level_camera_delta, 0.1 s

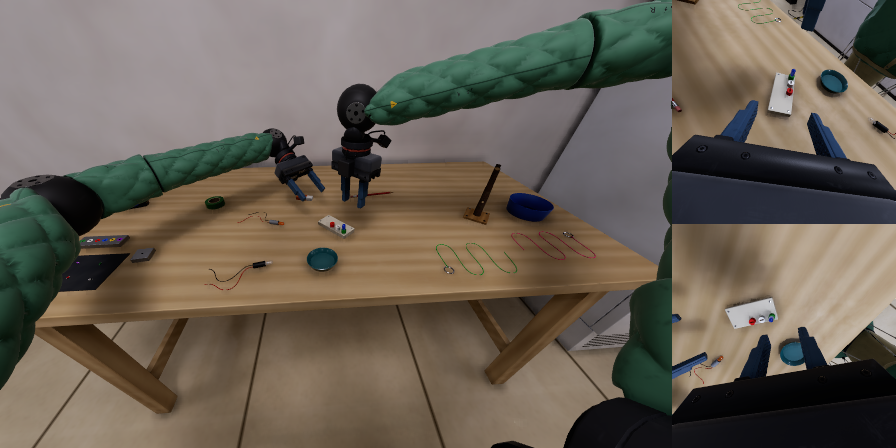R 45 288 501, -1 100 0, 74 1 -67, 40. L -75 334 627, 61 56 -56, -67 0 -74, 70. Camera 425, 0 59 81, 100 0 0

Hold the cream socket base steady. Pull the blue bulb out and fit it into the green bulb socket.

R502496498500500500500 L497497503500500500500
